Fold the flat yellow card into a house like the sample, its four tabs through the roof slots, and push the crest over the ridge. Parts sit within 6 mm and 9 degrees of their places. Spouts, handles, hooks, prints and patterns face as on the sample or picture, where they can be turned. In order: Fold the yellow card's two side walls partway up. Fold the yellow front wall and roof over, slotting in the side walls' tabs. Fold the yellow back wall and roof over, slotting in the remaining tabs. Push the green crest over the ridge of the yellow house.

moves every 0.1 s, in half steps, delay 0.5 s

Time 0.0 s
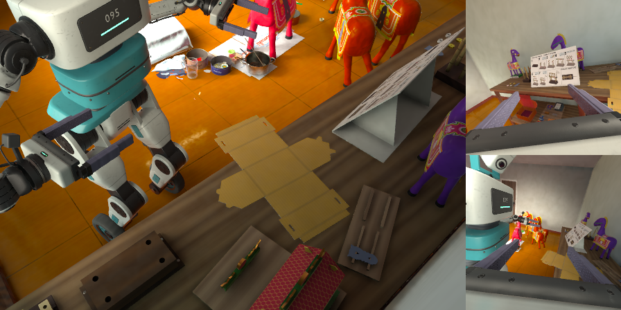C551 R434662402561515578579499439128e337684388 L534691552593515465464511408128e398698572

hold
B502500494
B506500480
L501500498 B511500463
L501500496 B515499449
R498500499 B517499442
B517499442
L500500500 B515499450
B510500464
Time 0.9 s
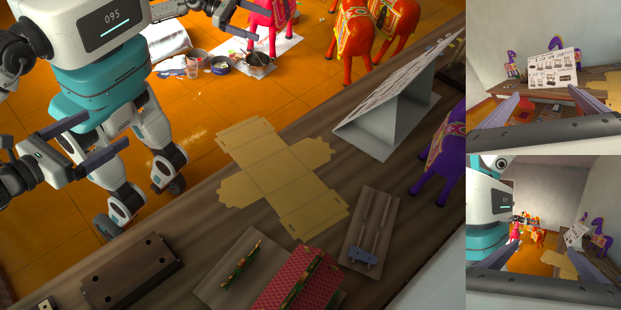C551 R431662400564515576577499436128e335684389 L537691546591515462460511409128e401698571

R500500500 L499500502 B505500482
R501500503
R502500501 L499500504
L499500502
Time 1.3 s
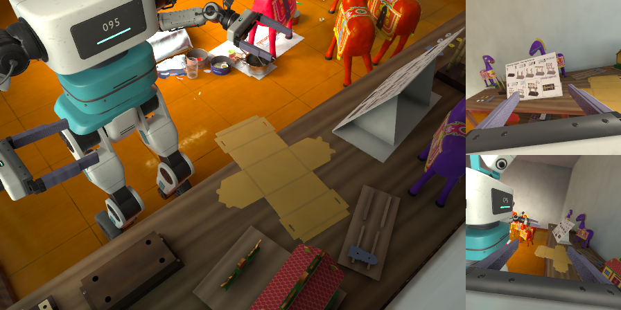C551 R419662390576515563564499423128e322684397 L549691515583515446445511417128e418698565

hold
hold
R507504503499500502500 L502500484504504500500
R516512504499500504500 L506498464508512501500
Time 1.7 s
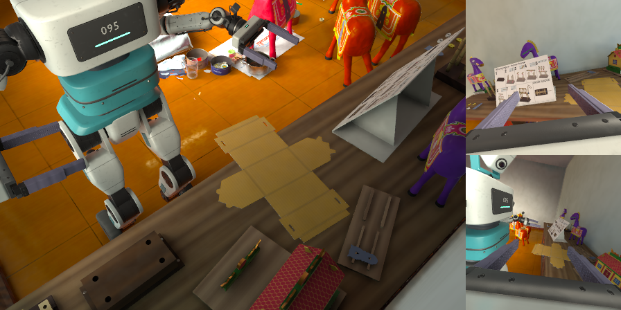C551 R415662388579515560561499420128e318684400 L551691507580515442441511420128e425698561

R531522508495502507500 L513498430514522501500
R547532512492502510500 L516498401521532502500
R562544518490502513500 L518504380529542503500
R575556521489502517500 L516512368535548503500
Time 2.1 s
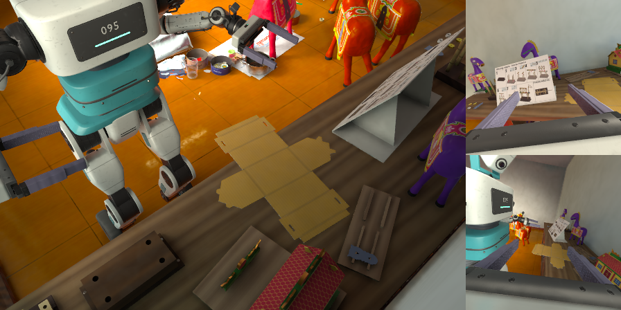C551 R415662388579515560561499420128e318684400 L551691507580515442441512420128e425698562

R592568524486504520500 L510520371536552501500
R602576525484504524500 L506528382536554501500
R607580528483504528500 L504536398538554502500
R609582524481506527500e598520464 L504540413538554502500
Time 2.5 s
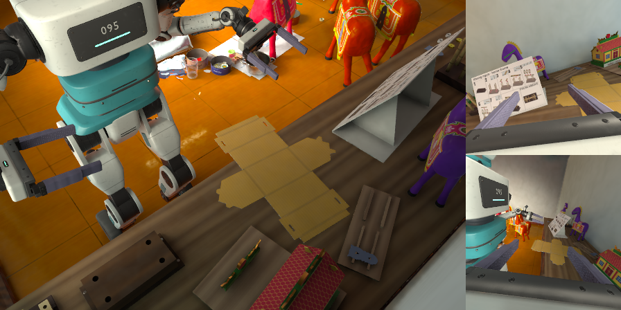C551 R424668391578522559560499420128e319683398 L553691489567524430426521436128e441702565

R601576521481506525500e604522472 L505542433533550503500
R591570519481506525500 L505542450532546502500
R590568518481504525500 L508542464529542503500
R590568516483504526500 L514542475527540502500e562478426
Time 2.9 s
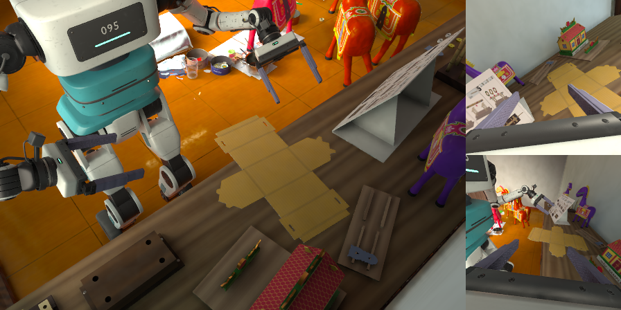C551 R444684396573541554559501419128e329684390 L556696462536546419408532477128e483698569

R593570515481506527500 L516546481527542502500e546508406
R597572515479506531500 L520548487529544503500e543506392
R599570516479506532500 L528550494532546502500
R592562513477504530500 L534548501532546500500
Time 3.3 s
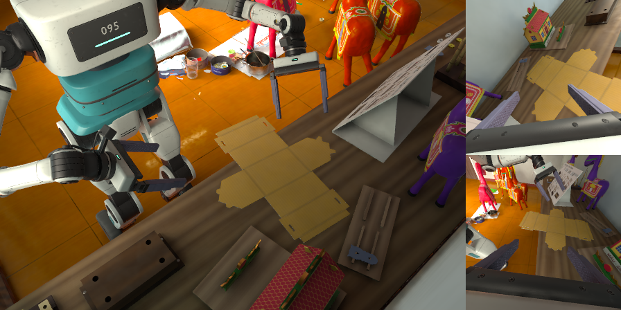C551 R466700401565562545557501418128e351687383 L557705448507568427407532521128e513680562

R582554511478504528500 L538544507530542499500
R561540509485504522500 L539536509526536500500
R541526505490504513500 L537530510522530500500
R521512502493502506500 L529520509515520500500
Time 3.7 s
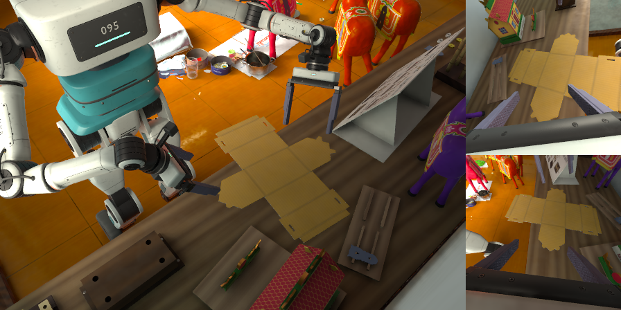C551 R487716405550580534554502416128e378686382 L562716445484582446419521555128e525678542

R510504502497502503500 L519512506509512499500
R504502501 L511508504505506498500
L506504502
L504502500501500498500
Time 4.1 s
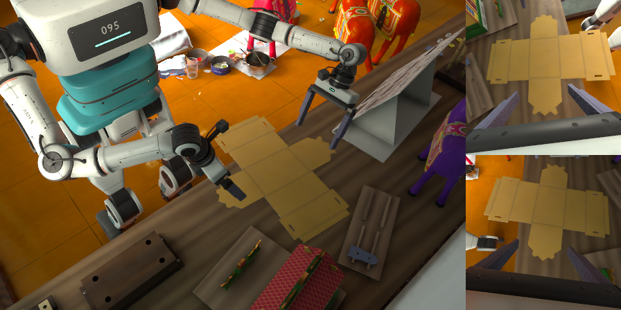C551 R503726407534592522552501415128e404679388 L570725447470591472441505581128e532671516

hold
L501500498
hold
hold
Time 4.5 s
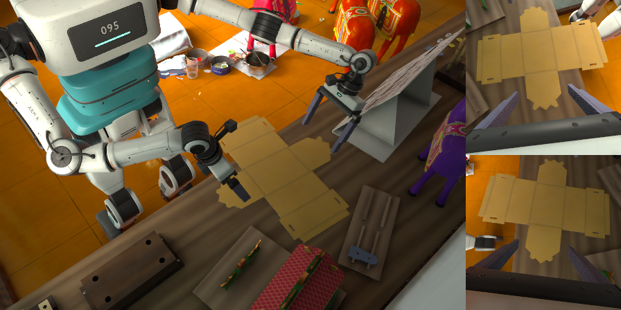C551 R505728407532593519551500414128e409677391 L573728448467593481449500586128e532664502

R504516501499500502500 L499516497501500498500
R506534502499500504500 L495534496
R509552504499500504500 L492552493501500496500
R510560502497500503500 L492560493502500494500
R506546500 L495548496
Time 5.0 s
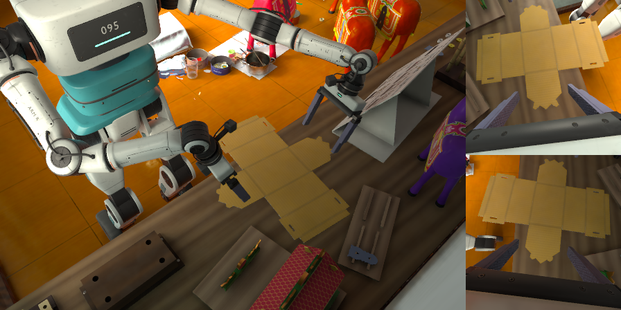C551 R505728407532593519551500414128e409678391 L573728448468593481449500586128e532664502

R500528500 L499528497
R499512502500500500500 L500514500
R500506500
L502504501
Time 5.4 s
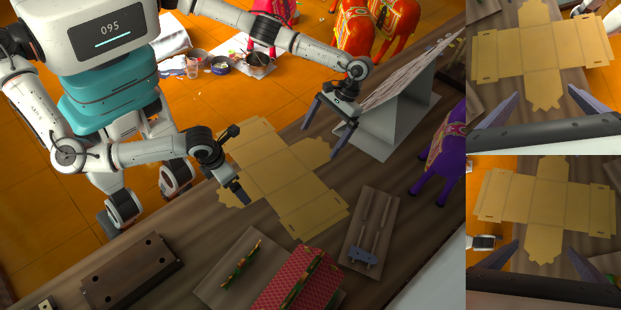C551 R506735407530593519551501414128e411679393 L572735447470593481449500586128e531667502

hold
hold
R502504501500500500484 L502504501500500500484
hold
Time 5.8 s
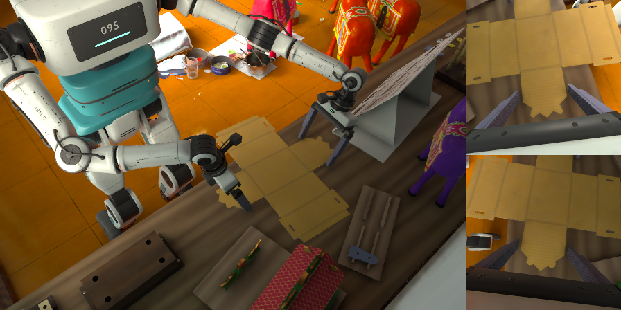C551 R506742408530594518551500414128e411681395 L572742446471594482449500586128e530669500

hold
hold
hold
L500504500500500500495
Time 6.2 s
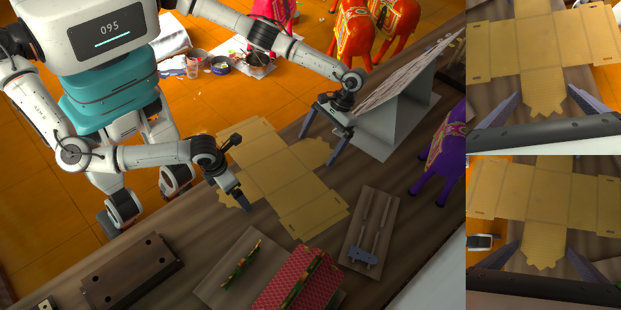C551 R506742408530594518551500414128e411681395 L572742446471594482449500586128e530669500

R500502500499500502500 L500502500501500498500
R500498500494500509495 L502498501506500491500
R500492500492500514500 L502494501508500486500
R501492498494500510500 L500494500506500490500
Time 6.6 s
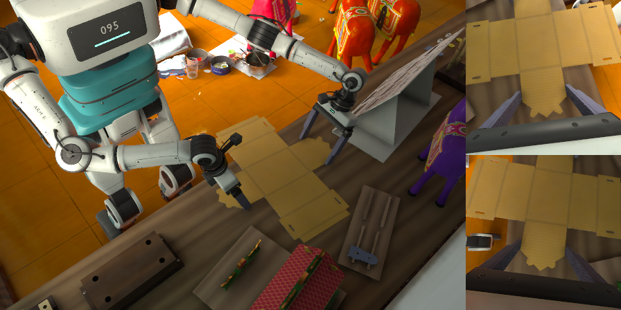C551 R507742408530594518551500414116e412681395 L572742446471594482449500586116e530669499

L500496500
hold
R498500499
hold
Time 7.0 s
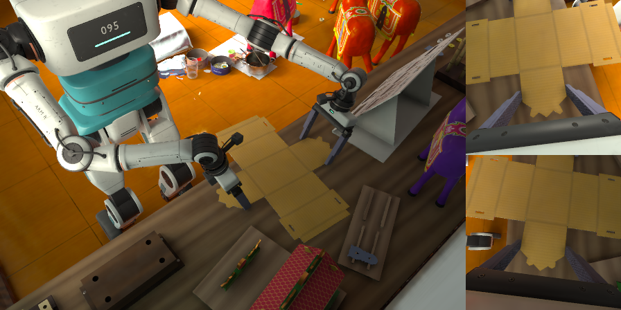C551 R507742408527595516551500414116e413679396 L572742446474595484449500586116e530670502

R498500499499500502500
R497498497496498505500 L496496500502500494500
R494492493494496510500 L488492502506498490500
R487486489489494517500 L476486501511494483500
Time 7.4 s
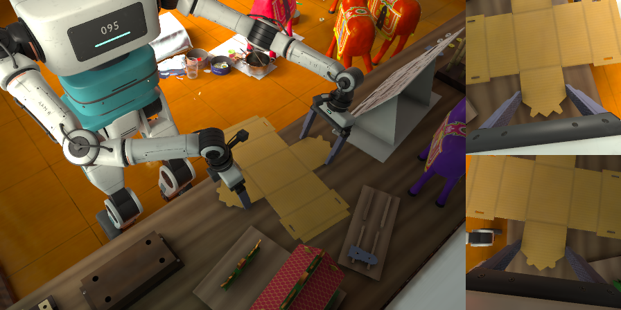C551 R507741407523596514551500414116e416677397 L572741446478597487448500586116e530671504

R483480484484492524500 L463480500515492478500e497520535
R481476484484490524500 L451476498515490478500
R483472483490488515500 L444474495510488485500
R486472486504486495500 L437474490499488502500
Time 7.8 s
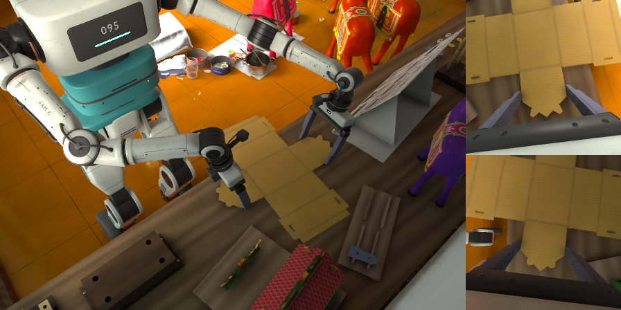C551 R506741407521597513551500414116e417676398 L571740446479597487448500586116e530672506

R487470489520488476500e437530441 L434472487488490519500
R488472493532488463500 L437474486481490527500
R493476495538490459500 L445476487476492529500
R499476502541494456500 L458480486473494530500
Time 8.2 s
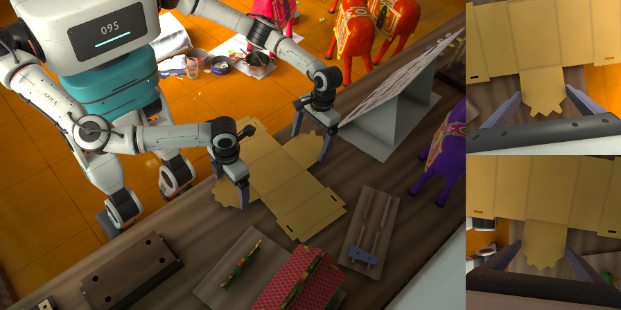C551 R503736404504600503557500418116e425669402 L564736446497600497443500582116e530676513

R504478506541496456500 L469482486473496530500
R509480510541498456500 L476484484474498528500
R514482514540500458500 L481484484474500528500
R520482519537500461500 L477484478474500526500
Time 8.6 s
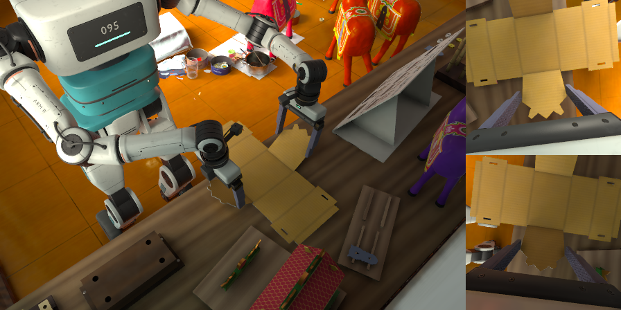C551 R499730401517598514565500424116e413673392 L551730444490599491435500576116e529677518

R525482523531502465500 L472482474481500520500
R523490522515502484500 L467490470503498497500e495510479
R522496520496502505500 L466498467526498472500
R520500519485502516500 L468504468537500461500
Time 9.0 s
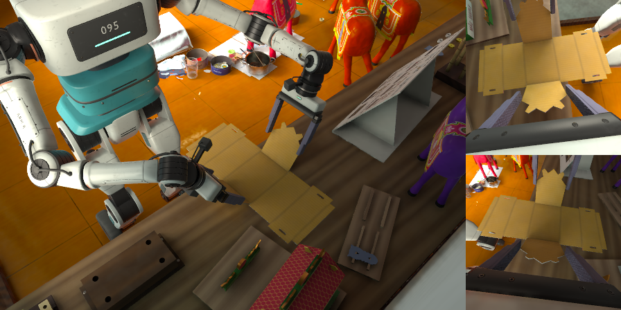C551 R500725401545578542568500427117e396684387 L544726442469591472432500574116e528679525

R517502516481502520500e539478500 L471508471537500461500
R516504513481500520500e542474502 L474512474536500463500e504478424
R515504512484500517500 L478514479532500468500e507468429
R510504508489500513500 L486510486522500477500e503472449
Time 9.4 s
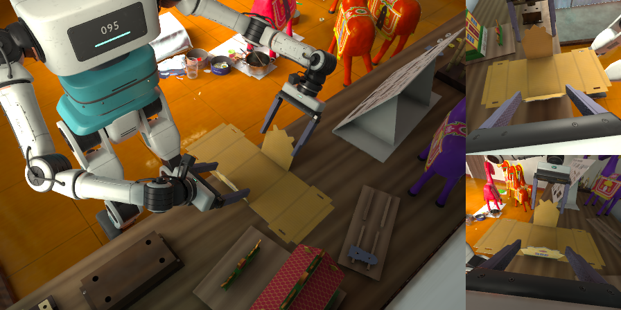C551 R504721405561556556568500427116e392691391 L538722436460584463433500574116e526682524

R507504505495500507500 L492506493511500487500e501482470
R504504501499500504500 L497502497504500495500
hold
hold
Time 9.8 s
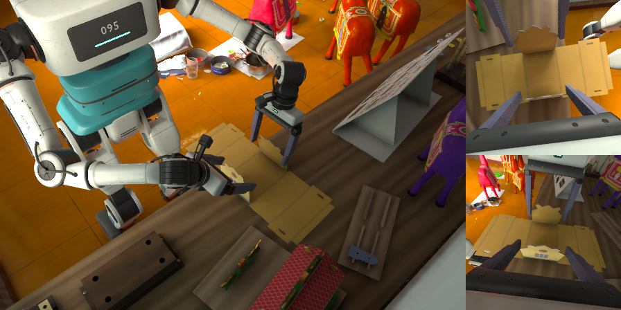C551 R508721409552571548568500426116e400686390 L531724430488599489432500574116e528678508

R500500500500500500500 L500500500500500500500
hold
hold
hold
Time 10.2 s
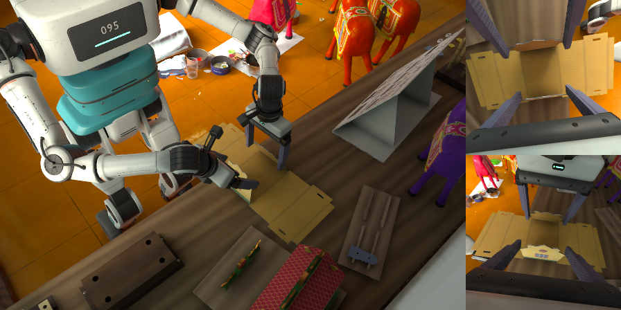C551 R510721410548577543568500426116e404682391 L529725428501600501432500574116e528674501

R500500500500500500512 L500500500500500500512
hold
hold
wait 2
R496494499504502501500 L500496500502498501500
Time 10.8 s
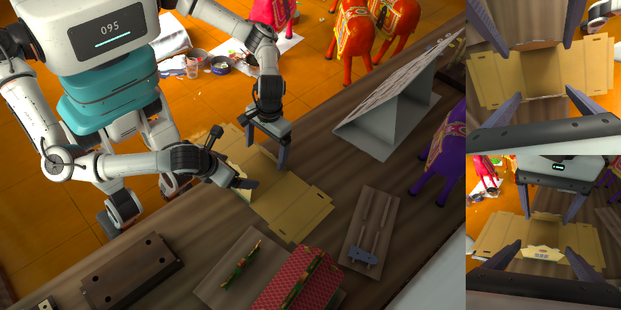C551 R510721410547577543568500426116e404682391 L529725428501600501432500574116e528674501

R487484495507504503460 L502490501501492503500e506488502
R469472496516506504460 L506480502500484506500e512476507
R454464503525510508460 L510468506500478511500e515468506
R437476529539516511500 L516458509501468513500e517460511
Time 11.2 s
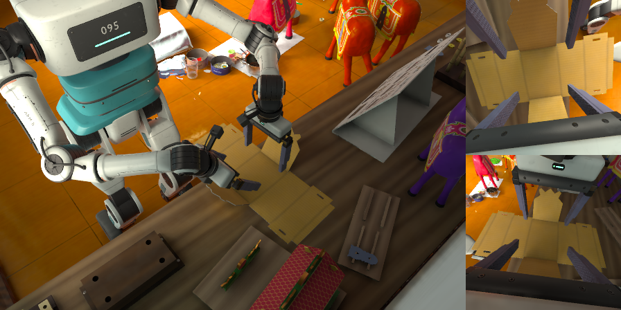C551 R510721410547577543568500426128e404682391 L529725428501600501432500574128e528674501

R424496556548520515500 L521454513500460517460e519456516
R417508568552522516460 L529460518500452522460e516466524
R419510569552522516460 L539468522499444523460
R422514566552520516460 L546476525499442523500
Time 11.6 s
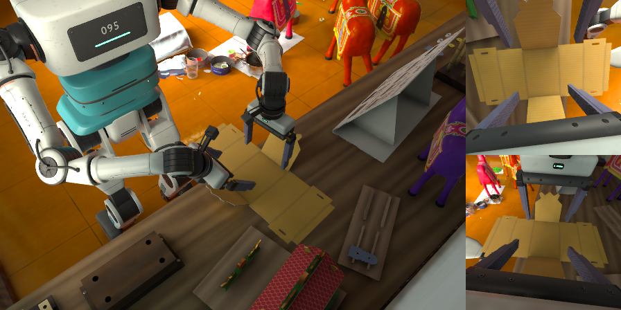C551 R505716410547574548565508424128e402683389 L530722428498600501426497567128e529671501

R427518564552520516460 L550484526501442524500
R436526558552522514462 L548490526501442524460
R443532553552522514500 L546492525499442523460
R449540547552520516500 L545498522499442523460
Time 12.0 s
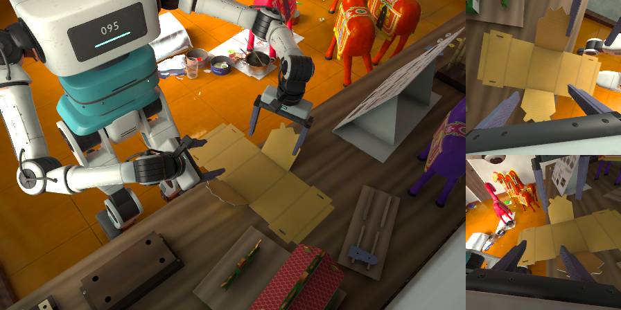C551 R488715422549559564549542423088e386693390 L535713432483599498409485540128e533663504

R458548541552520516500 L541504521501442524460
R466556536552522516500 L535510516500448522460
R470562531550522515500e460524579 L529512514500454517473
R477562525544520513500 L522512509500462515500
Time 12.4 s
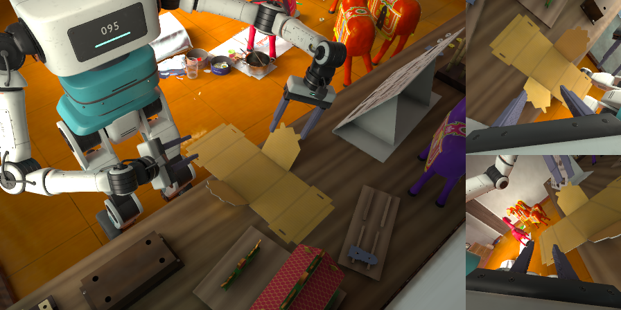C551 R473720435556537574530574440047e365705399 L546709437468594487406467496088e535662511

R484558519539516511500 L517512507501470513500
R491544512529512509500 L511510504501478509500
R495526507517508507500 L507506503500486504500
R499514504507504503500
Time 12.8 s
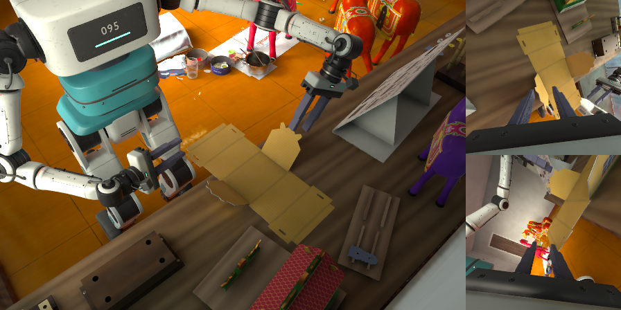C551 R464731444565514574512595471036e350712414 L554711441460587472423452459048e535663517

L500502500
hold
hold
R509496504503500503500 L493514495498500499500
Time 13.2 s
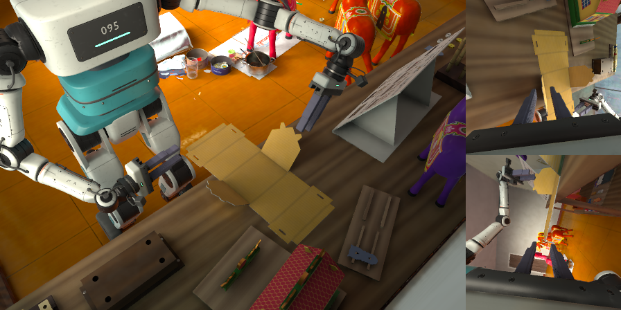C551 R461742448573501568503600496036e346715427 L558713443459584464438446444036e534664522

R522494509504500506500 L487528489497500501500
R533494520503500503500 L483540483
R536496527 L478550479499500502500
R533500530 L478546480
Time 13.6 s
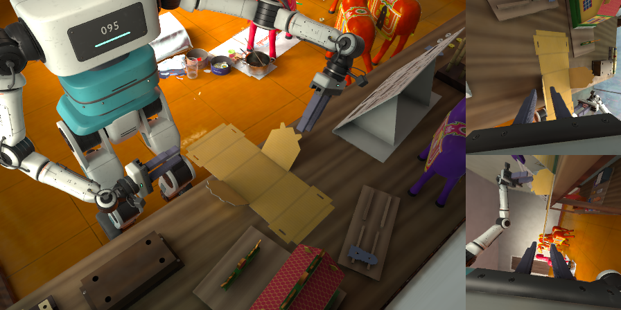C551 R461743448574500567502600498036e346716429 L558713443460584463438445443036e534664522

R527500524 L483536484
R516500515 L489522489
R507500505 L493510495
L499502497
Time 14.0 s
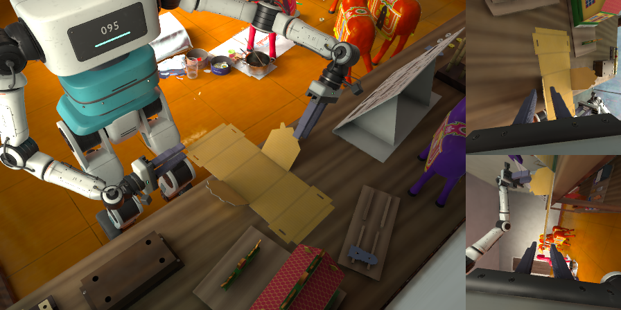C551 R466742451574500567500600501036e349716429 L555720440459583462439444444036e533667522

hold
hold
R500500500500500500464 L500500500500500500464
hold
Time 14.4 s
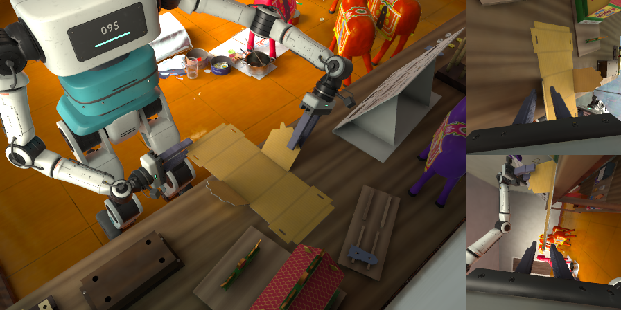C551 R471742455574500567500600501036e353717431 L551727437459583462439444444036e532671521

hold
hold
hold
hold
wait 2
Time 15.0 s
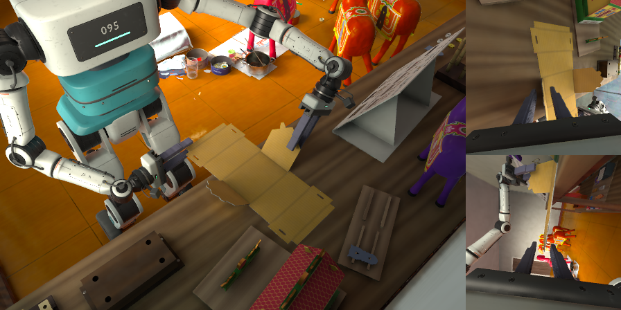C551 R471742455574500567500600501036e353717431 L551727437459583462439444444033e532671521

R500494500506500507500
R500484500514500514500
R503468497525500523500 L500498500
R505452493535500531500 L500498500501500498500
R512436485539500537500 L498498499
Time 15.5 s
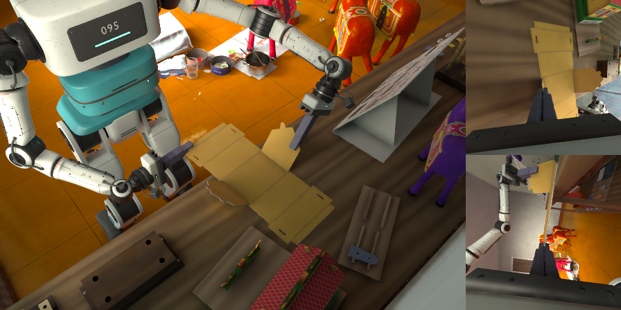C551 R471742455574500567500600501001e353717431 L551727437459583462439444444002e532671521

R520426478539500537500e504490463 L498500499503500499500
R530426469530500527500 L496500499503500499500
R537432461519502516500 L494500500503502499500
R544440453510502508500 L491500501504502500500
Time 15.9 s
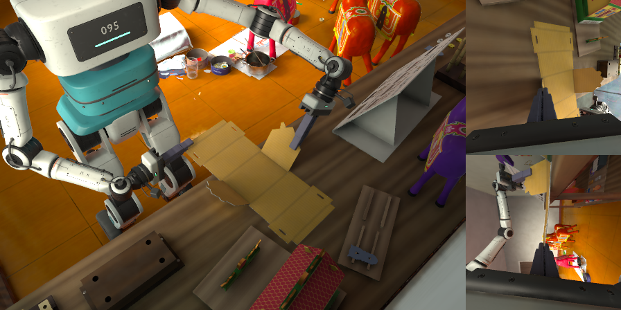C551 R472737455574500567486598515001e352717429 L551727437459583462439444444002e532671521

R552450445500502500500 L489500500507502498500
R559464439490504492500 L486500499507504498500
R565480433484506485500 L482502497508506501500
R563496434481506484500 L480504496508506501500
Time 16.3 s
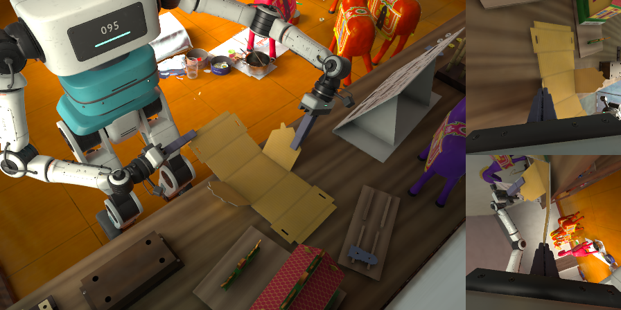C551 R476721450573500568464585538001e353715420 L552727436462585463438447442002e532670521

R553500443480506481500 L484502496509504499500
R540506460481506482500 L488500497507504498500
R531506469487504489500 L492500499505502498500
R528498472499502502500 L494500500
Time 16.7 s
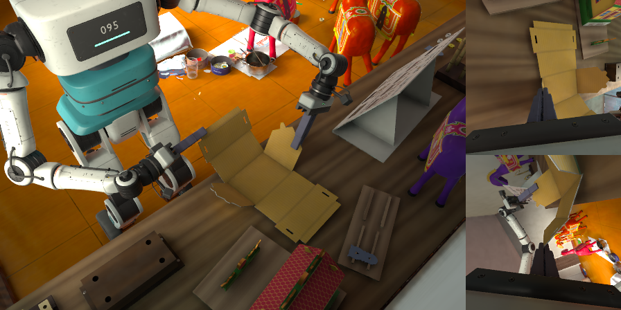C551 R486710440572500570465587536001e362712411 L552725436468588465436453440002e533669522

R530486469514502514500 L494500498503502499500
R536482463523502522500 L491500496507502494500
R534480464526502526500 L490498494511502489500
R500480500 L487496490515502484500
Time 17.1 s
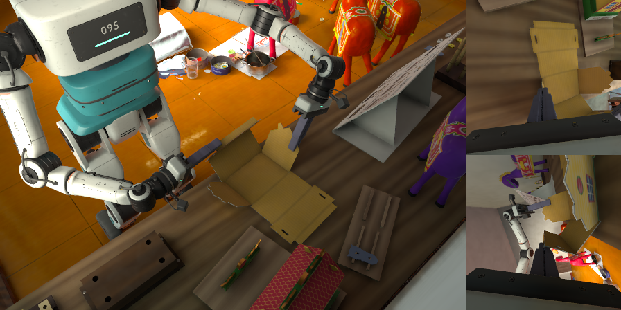C551 R495710429573500568477594525001e374710407 L550726435469591471434458439002e533669520

R462484541500502500500 L485496488517500483500
R443496561491502490500e431532528 L487496489516500483500
R443506563486500486500e435530534 L489498489515500484500
R443518561483498483500 L490500492515500484500
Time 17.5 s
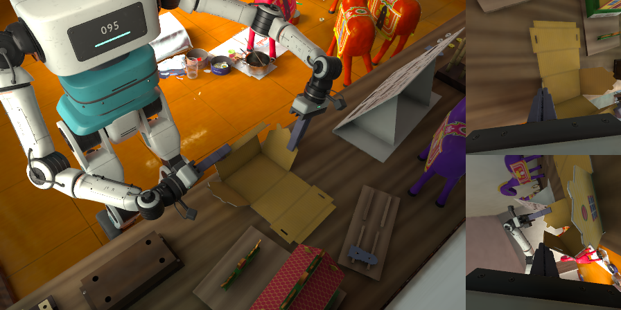C551 R503707421573500568466587536001e382706403 L549725434473593475432463437002e533668519

R444526560480498479500 L490500492512500485500
R451532554480498481500 L490500492511500487500
R460534542483498483500 L492500493509500488500
R473528530488498487500 L496500494505500493500
